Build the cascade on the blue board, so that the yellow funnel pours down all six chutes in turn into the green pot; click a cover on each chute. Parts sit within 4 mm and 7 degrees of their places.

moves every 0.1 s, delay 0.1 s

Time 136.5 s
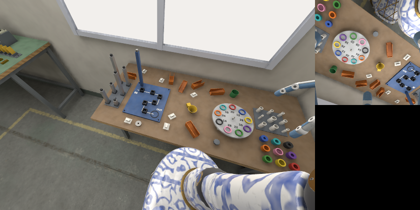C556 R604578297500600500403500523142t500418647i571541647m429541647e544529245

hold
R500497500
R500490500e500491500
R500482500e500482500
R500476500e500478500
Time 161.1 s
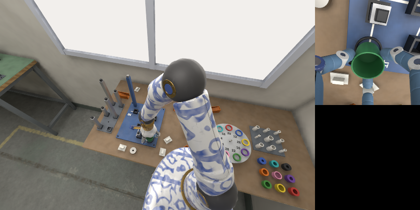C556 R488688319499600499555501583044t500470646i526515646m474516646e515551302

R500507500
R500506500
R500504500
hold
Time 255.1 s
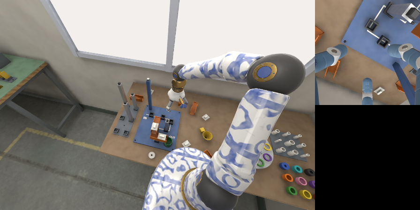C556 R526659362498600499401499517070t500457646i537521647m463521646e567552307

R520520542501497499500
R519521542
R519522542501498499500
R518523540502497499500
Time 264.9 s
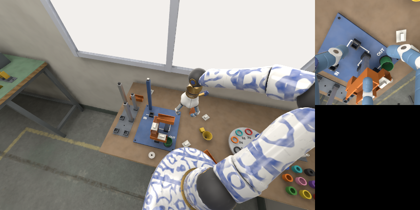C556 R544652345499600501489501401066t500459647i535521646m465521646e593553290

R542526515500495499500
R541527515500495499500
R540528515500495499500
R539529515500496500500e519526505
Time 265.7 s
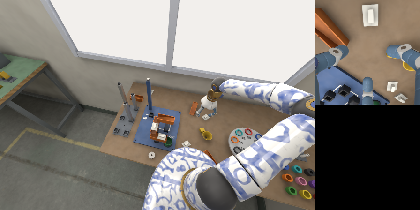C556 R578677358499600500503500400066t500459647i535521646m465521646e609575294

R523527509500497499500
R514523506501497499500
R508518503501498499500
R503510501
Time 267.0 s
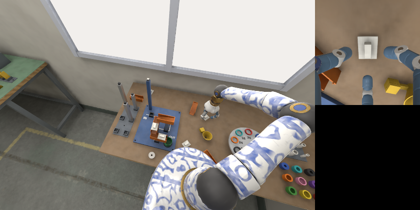C556 R586692362499600500507500400052t500467646i530517646m471517646e611586298

R500510500t500501500i498499500m502499500
R500506499t500505499i494496498m506496498
Rt500504500i497498500m503498500
Ri497498500
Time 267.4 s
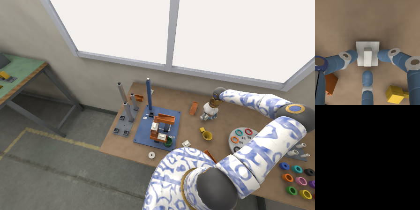C556 R586697362499600500507500400035t500475646i522513646m478513646e612589299

Rt500499500i500500501m500500501
Rt500501500i499500500m501500500
Rt500507500i494497500m506497500
Rt500511500i490494500m510494500
Rt500501499i498498499m503498499
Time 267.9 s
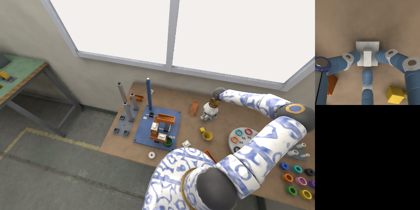C556 R586697362499600500507500400026t500480646i518511646m482511646e612589299

Rt500504498i493496497m507496497
Rt500506497i492495496m508495496
R500498500m507496497
R498489500500501500500
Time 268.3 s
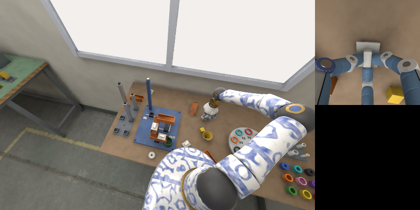C556 R586697362499600500507500400011t500486645i512507645m489506645e612589299

R495479499500503500500t500504498i495497497m504498498
R488471497500506500500t500503499i496497498m503498499
R480467495500509500500
R473465492500511500500e491474494
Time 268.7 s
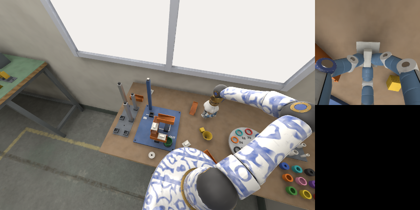C556 R583689361499600500503500400011t500486646i512507646m489506645e610583297

R467464491500511501500t500505498i495496497m504497497
R465465491500511501500i494496497m505497497
R463466490499512501500t500506498
R462467490499512501500i493496497
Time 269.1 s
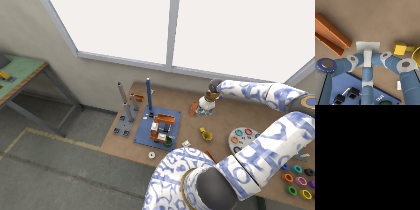C556 R570674357499600501486501401011t500486646i512507646m490506645e605571295

R461468490499512500500
R460469490499512500500
R459471489499512501500
R458473488500511501500
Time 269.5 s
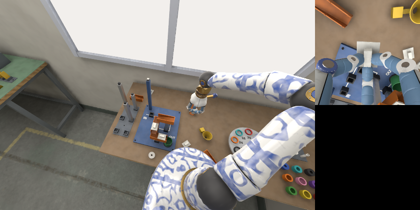C556 R553660352500600500468500405011t500486646i512507646m490506645e595558294

R457476489500511501500e478483500
R454478488499512501500e477486503
R454481488499512501500
R454484488500511501500i494495496
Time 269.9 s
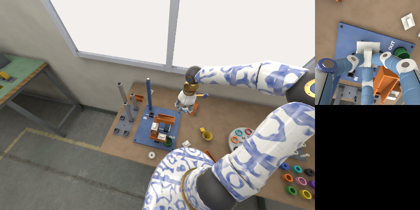C556 R534649347500600500452500412011t500486646i512507646m490506645e585550293

R455488488500511501500
R460493489499510501500
R465497491499508500500
R473502493500506500500
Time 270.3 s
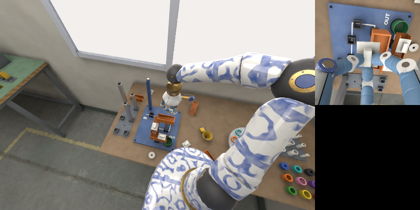C556 R515644341499600500438500421011t500486646i512507646m490506645e573545295

R480508494500505501500
R489513496500504501500
R496515499
R499510500500501500500
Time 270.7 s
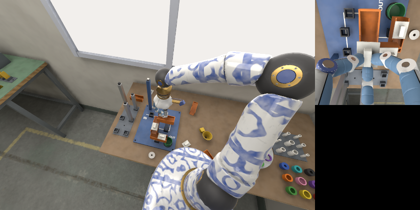C556 R506648338499600500432499427011t500486646i512507646m490506645e566546300

hold
hold
hold
R499501500500499499500
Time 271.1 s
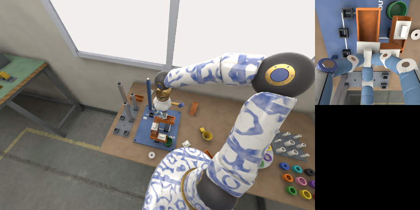C556 R506650338499600500431499427011t500486646i512507646m490506645e566546300

R499501500501498497500
R499501499501497496500
R499502499501497496500
R499504500
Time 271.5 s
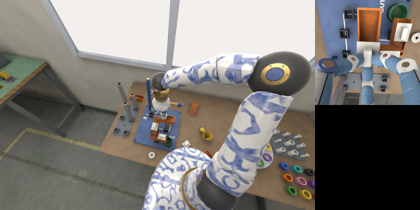C556 R506650338504600501434503425011t500486646i512507646m490506645e564546301

R499505500
R500505500
R501505500
R500504499
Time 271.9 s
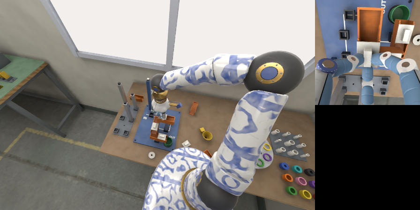C556 R506653338505600501434504425011t500486646i512507646m490506645e562547303

R500504499
R500506500500500499500t500506497i494494497
R500508500t500505497i496495497m503498499
R501510500500500499500t500506497i495494497m504498498
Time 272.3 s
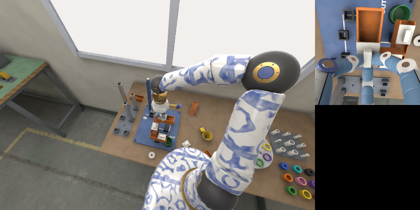C555 R505654338506600501434505425010t500487645i511507645m489506645e561547304

R502512500t500504498i494496497m505497497
R502514500499500499500i494496498
R502515500
R503515499
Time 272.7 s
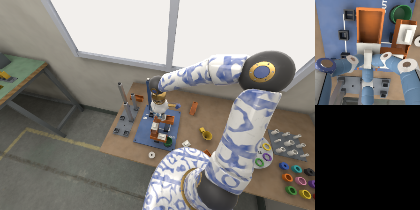C555 R505655339507600502435506424010t500487644i511507644m489507644e560548305

R504514499
R504509499
R504504499
R503499499500500501500
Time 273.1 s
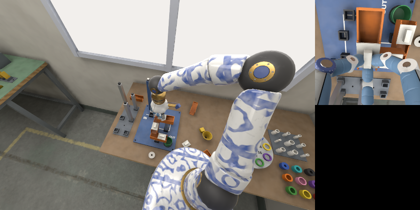C555 R505654338507600501435505424010t500487645i511507644m489506644e560547304

R502496500500500502500
R501494500
R501495500t500505498m505497498
R500497500
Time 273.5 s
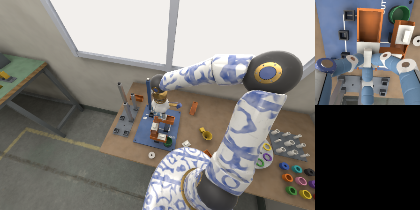C556 R506653338505600501435504424011t500486646i512507646m490506645e562546302

hold
R500499500
Rt500504499i496497498m502499500
hold
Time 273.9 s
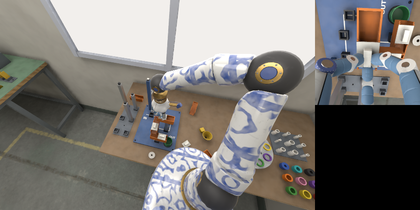C556 R506652338505600501435504424011t500486646i512507646m490506645e562546302

Rm502499499
hold
R500501500
hold
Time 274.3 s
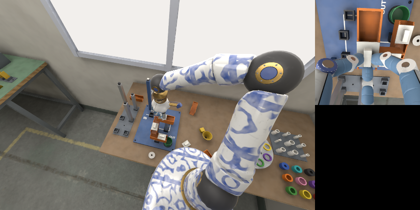C556 R506652338505600501435504424011t500486646i512507646m489506645e562546302

R500501500
hold
Rt500504498i495496497m503498499
hold
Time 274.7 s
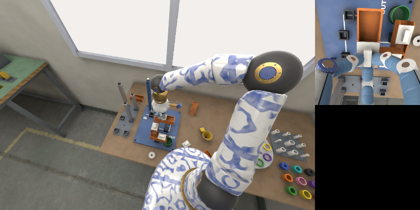C556 R505653338505600501435504424011t500486646i512507646m489506645e562546303

hold
Rt500502499i497498498m502499499
Rt500500501i500500501m500500499
Rt500499500i501501500m499501500
Rt500498500i501501500m498501500
Rt500498499i502501499m498501500
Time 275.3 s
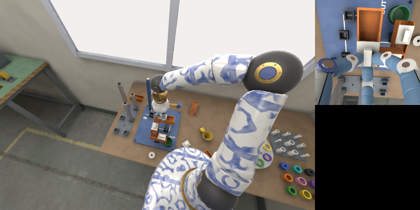C556 R506653338505600501435504424013t500485647i513508646m489507645e562546302

Rt500497500i503501500m497502500
Rt500492500i508504500m492504501
Rm492504501
Rt500495500
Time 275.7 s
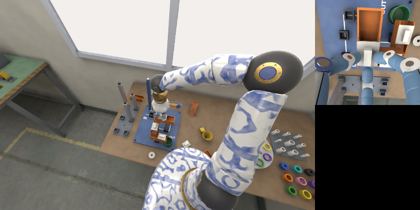C556 R506653338505600501435504424025t500479647i518511646m483510646e562546302

Rt500498500m497502500
Rm498501500
hold
R500494500500501500500
R500484500500502500500
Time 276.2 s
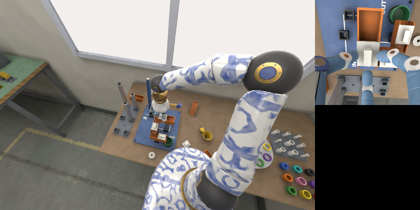C556 R506653338505600501435504424033t500475647i521513646m479512646e562546302

R497480503501505501500e501495492
R491482508501511501500e497498498
R487486512500516501500
R483491515500517501500
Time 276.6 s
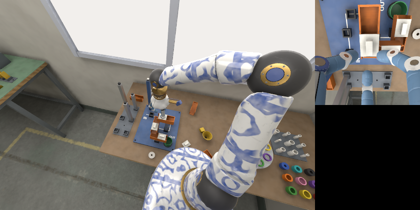C555 R504646340504600502428504431034t500475647i521513646m478512646e561545300

R482494516501517501500
R481495516501517501500
R481496516501517501500
R481498517501518501500
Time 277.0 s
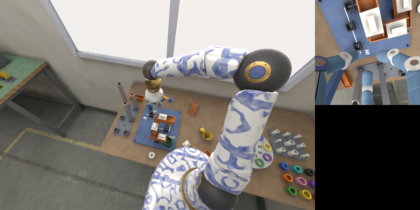C556 R495642347503600501411503455034t500475647i521513646m478512646e554547305

R482499517500518501500
R481499517500517501500
R481499517501517501500
R481499517501518501500
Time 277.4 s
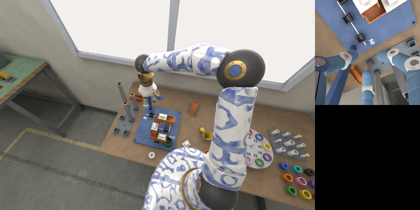C556 R487642354503600500403502477034t500475647i521513646m478512646e548550309

R481499516501518501500
R481499517501517501500
R481499517501517501500
R481500517501518501500
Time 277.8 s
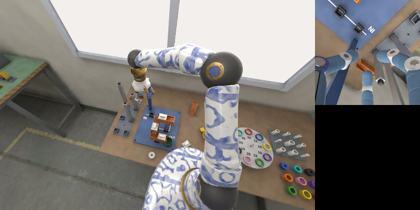C556 R479641361502600500400502503034t500475647i521513646m478512646e540555314

R478501519501514501500
R474503523500507501500
R473506524
R475509522501500500500
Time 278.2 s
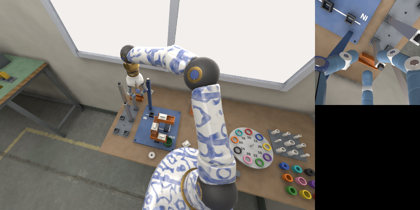C556 R469642370500600499403501523034t500475647i521513646m478512646e530563319

R480511517
R486514511
R493512507
hold
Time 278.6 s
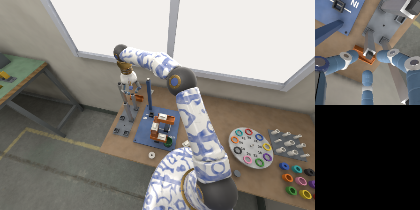C556 R460647377501600499403501524034t500475647i521513646m478512646e520574323

hold
hold
hold
R499503501500500501500
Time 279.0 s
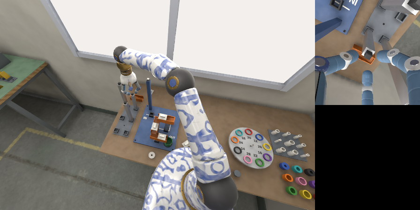C556 R460648378500600500403500523034t500475647i521513646m478512646e519575324

R498508501
R499513501
R500517500
R500518500
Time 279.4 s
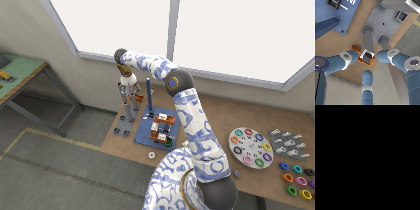C556 R459653378499600500403500523034t500475647i521513646m478512646e519577325

R501518500
R500515500
R500510500e503507504
R500505500e503505503
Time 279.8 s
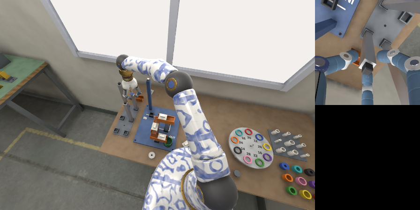C556 R459660378500600500403500523034t500475647i521513646m478512646e520580326

R501502500e501501501
hold
hold
Rt500505500i496497500m504498500
Ri492495500m509495500
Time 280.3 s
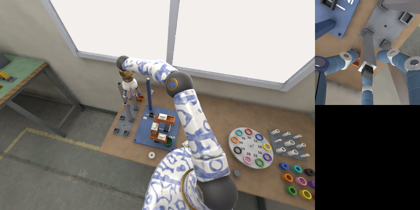C556 R459660378499600500403500523034t500475647i521513646m478512646e520580326

Rt500505500i495497500m506497500
Rt500505500i496498500m504498500
Rt500501500i499500500m502500500
Rt500502499i495497498m506497498
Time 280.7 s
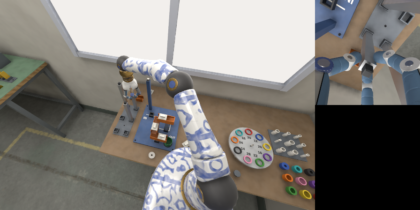C556 R459660378499600500403500523022t500482647i517509647m483509647e520580326

Rt500505497i491495495m510495495
Rt500507496i488494494m512494493
R500494500m511495494
R500482500
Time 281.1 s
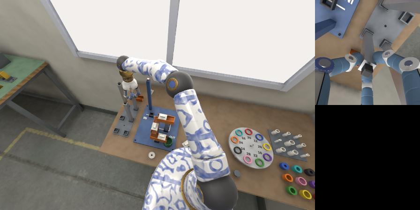C556 R459660378499600500403500523019t500483646i516508646m485508646e520580326

R500472498500496500500
R502468496500490500500
R504469494500486500500t500505498
R506474489500485500500
